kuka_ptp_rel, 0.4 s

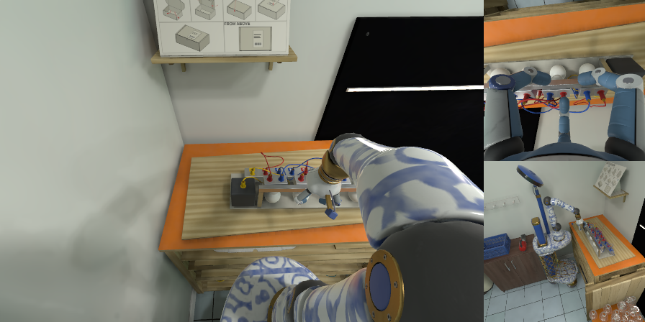R joints 28 -13 7 135 8 47 -80, 353 -89 1083, 22 -1 -98, 57 81 12, 46, tips 0 -31 133, 27 15 133, -27 15 133. Torso joints 571. Base. Head -3 46. Camera 20 147 1597, 70 -4 -72, -5 -100 0

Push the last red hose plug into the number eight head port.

PTP_REL {A1 6.65, A2 -2.15, A3 -7.67, A4 -5.90, A5 -2.85, A6 12.57, A7 2.68}
GRIP(46.0)
